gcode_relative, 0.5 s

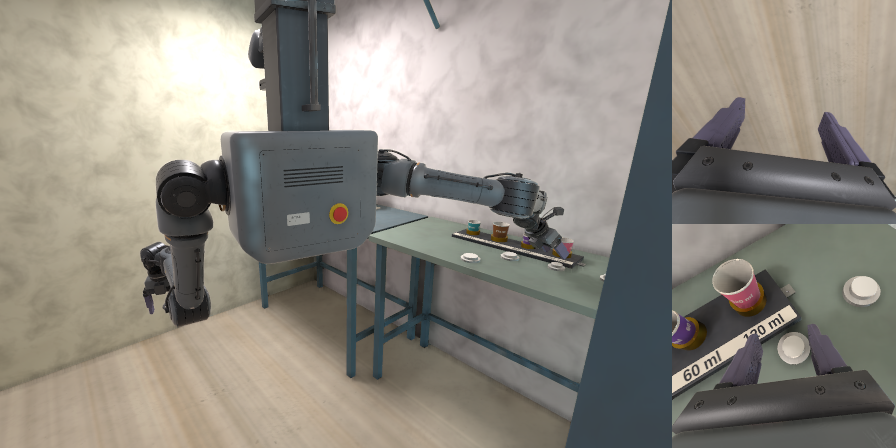R -79 -920 864, -13 -72 -68, -98 18 0, 59. L 500 333 676, 7 -6 -100, -19 -98 4, 94. Base. Camera -745 277 1299, 86 -43 -28, -45 -89 -1

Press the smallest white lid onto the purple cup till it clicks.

T1 G91 G1 X-5.3 Y8.8 Z-8.7 A-0.2 B-0.1 C0.0 S58.9
